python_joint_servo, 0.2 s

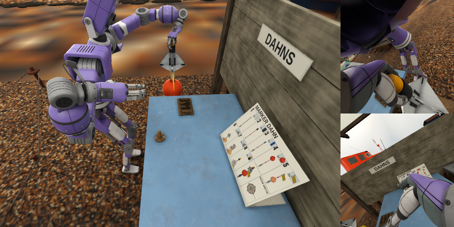R joints 14 55 80 115 112 -104 56, 263 -402 1290, 27 84 -47, 95 -31 0, 96, tips 15 -12 123, 21 106 124, 4 106 125, -13 107 122. L joints 127 52 -111 59 134 -110 -121, 460 357 1113, 0 -1 -100, 67 75 -1, 46, tips 20 -15 124, 24 -78 126, 5 -76 126, -11 -43 56. Torso joints 482. Base. Camera 408 -927 1658, 1 71 -71, 100 -3 -2
right.servo_j([0.244, 0.967, 1.399, 2.007, 1.958, -1.819, 0.986])
right.gripper.move(0.096)
right.move_thumb(0.015, -0.012, 0.123)
right.move_index(0.021, 0.106, 0.124)
right.move_middle(0.004, 0.106, 0.125)
right.move_ring(-0.013, 0.107, 0.122)
left.servo_j([2.212, 0.912, -1.943, 1.035, 2.342, -1.927, -2.117])
left.gripper.move(0.046)
left.move_thumb(0.020, -0.015, 0.124)
left.move_index(0.024, -0.078, 0.126)
left.move_middle(0.005, -0.076, 0.126)
left.move_ring(-0.011, -0.043, 0.056)
torso.move(0.482)
base.move(0.000, 0.000, 0.000)

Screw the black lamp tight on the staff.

left.servo_j([2.212, 0.911, -1.943, 1.034, 2.341, -1.929, -2.121])
left.gripper.move(0.057)
left.move_thumb(0.018, -0.009, 0.124)
left.move_index(0.024, -0.085, 0.126)
left.move_middle(0.006, -0.084, 0.126)
left.move_ring(-0.011, -0.042, 0.059)
